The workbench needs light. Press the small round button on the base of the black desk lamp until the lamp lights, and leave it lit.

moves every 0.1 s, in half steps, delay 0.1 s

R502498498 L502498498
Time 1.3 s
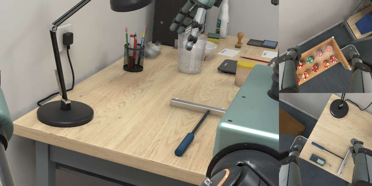C522 R536571530462593500487495599126t500425646i512574647m488574647e625559532 L450591359477592531582501557126t500575645i512426647m488426647e503577285

R502500500
R497502506502498502500
R489508517
R479516529503496505500
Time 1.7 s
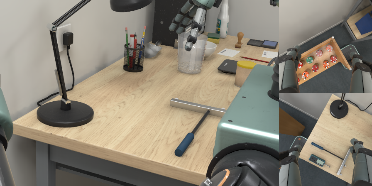C522 R535572532462592500487494599126t500425646i512574647m488574647e624561533 L450591359478592531582501557126t500575645i512426647m488426647e503577285

R470524538505496505500
R463530543507494507500
R458534544507494507500
R453540543507496507500e451564529
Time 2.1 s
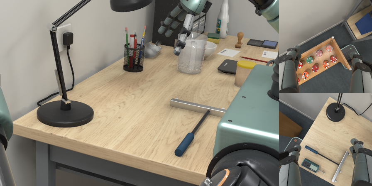C522 R527578540457590502483490598126t500425646i512574647m488574647e615574541 L450591359478592531582501557126t500575645i512426647m488426647e503577285

R455542541507498505500e452558523
R456542533505498505500e448564520
R459538528505498505500e453558515
R466532521
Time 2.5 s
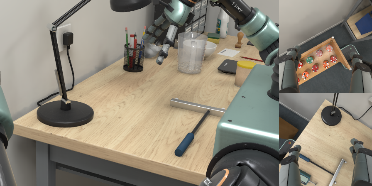C522 R517587548454589504481486597126t500425646i512574647m488574647e605586545 L450591359478592531582501557126t500575645i512426647m488426647e504576285

R475524514502500502500
R487514506502500502500 Le496506501
R498504502
R502498498
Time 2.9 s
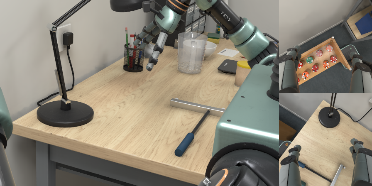C522 R513591550453588505481484597126t500425646i512574647m488574647e602590545 L450591359478592531582501557126t500575645i512426647m488426647e503577285

hold
hold
hold
hold
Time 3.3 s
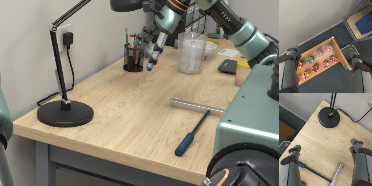C522 R513591550453588505481484597126t500425646i512574647m488574647e601591545 L450591359478592531582501557126t500575645i512426647m488426647e503577285

R505498497
R507496497
hold
hold
hold
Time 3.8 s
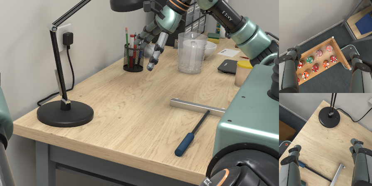C522 R514590550453588505481484597126t500425646i512574647m488574647e602589545 L450591359478592531582501557126t500575645i512426647m488426647e503577285

R489512506502502502500t500504500i500496500m500496500
R473526514505502505500t500512500i500488500m500488500
R456538521505500507500
R443540527505498509500t500510499i500489499m500489499
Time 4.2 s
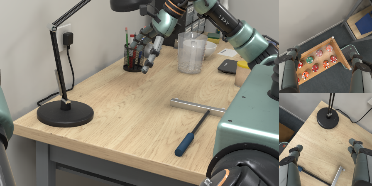C522 R509595553451587508482481597112t500435646i512564647m488564647e599595545 L450591359478592531582501557126t500575645i512426647m488426647e503577285

R434538532504500511500t500507499i500490499m500490499
R430532533506502511500t500506500i500489500m500489500
R430522529507504507500t500506500i500488500m500488500
R431518523507504505500t500506500i500487500m500487500
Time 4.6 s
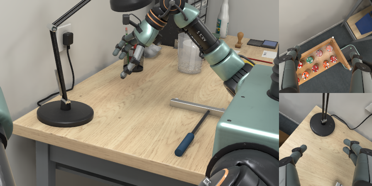C522 R494602560445583511484477596092t500442646i512552647m488552647e580610542 L450591359478592531582501557126t500575645i512426647m488426647e503576285

R434514520508506503500t500507500i500488500m500488500
R436516522508508501500t500508500i500488500m500488500
R438518522507510497500t500509500i500488500m500488500
R438522520507510495500t500509500i500488500m500488500
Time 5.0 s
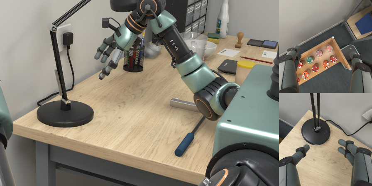C522 R480606565446582517489473596069t500451646i512538647m488538647e560618535 L450591359478592531582501557126t500575645i512426647m488426647e503576285

R433536524507510493500t500509500i500494500m500494500
R435548528507510493500t500509500i500495500m500495500
R445560530505508493500t500512500i500496500m500496500
R457560528503504494500t500512500
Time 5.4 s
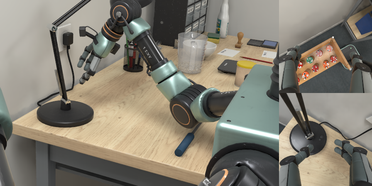C522 R466616570452584523493470595051t500462646i512530647m488530647e546620527 L449591359478592531582501557126t500575645i512426647m488426647e503577285

R472554522501500496500t500503500i500496500m500496500
R481544517498500498500t500510498i500490498m500490498
R490532511t500503500i500498500m500498500
R495520505498500500500t500511498i500494499m500494499
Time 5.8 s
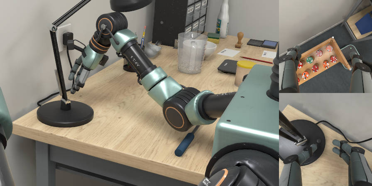C522 R461626574454586522492471596034t500472645i512523646m488523646e543621525 L450591359478592531582501557126t500575645i512426647m488426647e503577285

R500510502t500499501i500505501m500505501
hold
R502498500
hold
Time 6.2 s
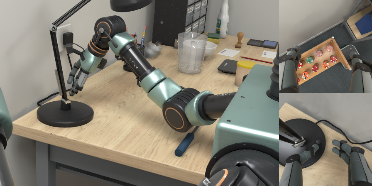C522 R461628574454586521492472596038t500472646i512527647m488527647e543621524 L450591359478592531582501557126t500575645i512426647m488426647e503577285

R500498502
R489506508
R477514515
R480518513
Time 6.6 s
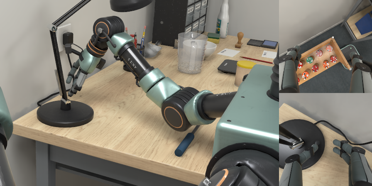C522 R458629576454586521492472596039t500471646i512528647m488528647e541619524 L450591359478592531582501557126t500575645i512426647m488426647e503576285

R489518508
R495516503
R500514502
R502512500
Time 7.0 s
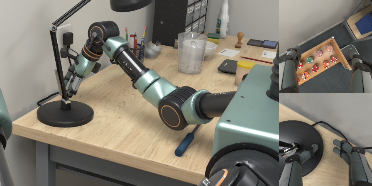C522 R456633577454586521492472596039t500471646i512528647m488528647e540619523 L450591359478592531582501557126t500575645i512426647m488426647e503576285

R504510501
hold
R504506503
R504492501
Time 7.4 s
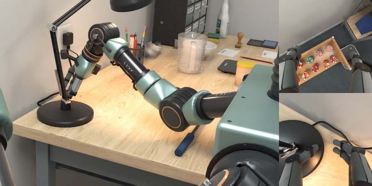C522 R456633577453586521492472596038t500472645i512528647m488528647e540620523 L450591359478592531582501557126t500575645i512426647m488426647e503576285

R509474497t500498500
R522456487502500500500
R534448477504502501500t500499500
R527466482
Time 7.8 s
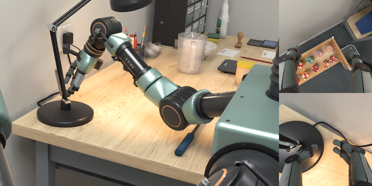C522 R460626575454586523493471595040t500471645i512528647m488528647e542620524 L450591359478592531582501557126t500575645i512426647m488426647e504576285

R511486492
L502500500
R500498500t500501500
Le496506501
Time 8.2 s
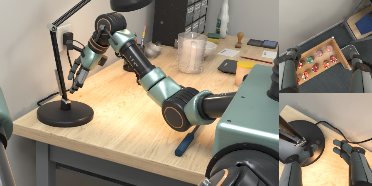C522 R461625574454586523493471595040t500471645i512528647m488528647e542620524 L449591359478592531582501557126t500575645i512426647m488426647e504576285

hold
hold
R511476494502500500500t500496500i500504500m500504500
R522450487504502501500t500487500i500513500m500513500
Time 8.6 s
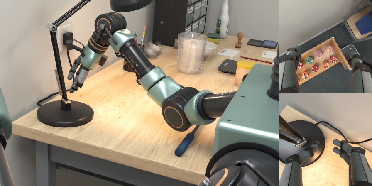C522 R461623573454586523493470595040t500471645i512528647m488528647e542620525 L450591359478592531582501557126t500575645i512426647m488426647e503577285

R540426478503502505500t500479500i500521500m500521500
R555418474503498509500t500474500i500526500m500526500
R566430478500496510500t500474500i500528500m500528500
R572446481498494512500t500472500i500528500m500528500
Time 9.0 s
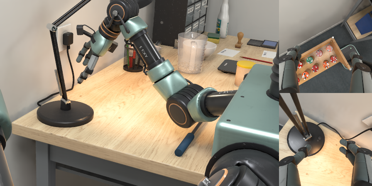C522 R471608569449582525494467594092t500445646i512554647m488554647e549618530 L450591359478592531582501557126t500575645i512426647m488426647e503577285

R570470483496492512500t500481500i500520499m500520499
R568486483494492511500
R562502482493496507500t500496499
R553514482491498503500
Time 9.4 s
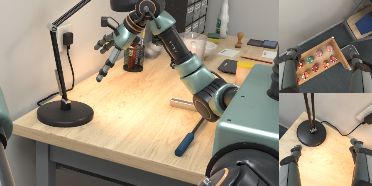C522 R485604565442579521493469595126t500426646i512574647m488574647e570616539 L450591359478592531582501557126t500575645i512426647m488426647e503577285

R541522486492500499500
R530524491
R517516495
R509506497498500498500
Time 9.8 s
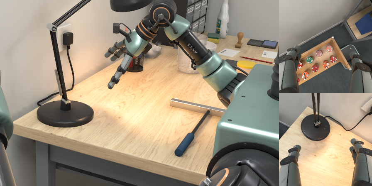C522 R491609563443580519493473596126t500424645i512574647m488574647e584613541 L450591359478592531582501557126t500575645i512426647m488426647e503577285

hold
R500498500500500500500t500501500
R502498500
hold
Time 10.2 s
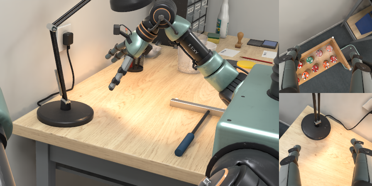C522 R491609563443580518493473596126t500425645i512574647m488574647e583613541 L450591359478592531582501557126t500575645i512426647m488426647e503576285

hold
hold
hold
hold
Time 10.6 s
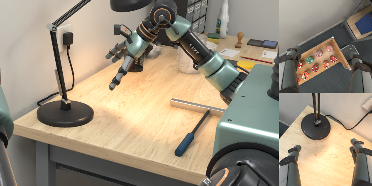C522 R491609563443580518493473596126t500425645i512574647m488574647e584613541 L450591359478592531582501557126t500575645i512426647m488426647e503576285

hold
hold
hold
hold
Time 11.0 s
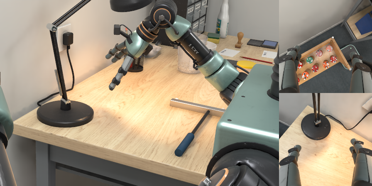C522 R491609563443580518493473596126t500425645i512574647m488574647e584613541 L450591359478592531582501557126t500575645i512426647m488426647e503576285

done
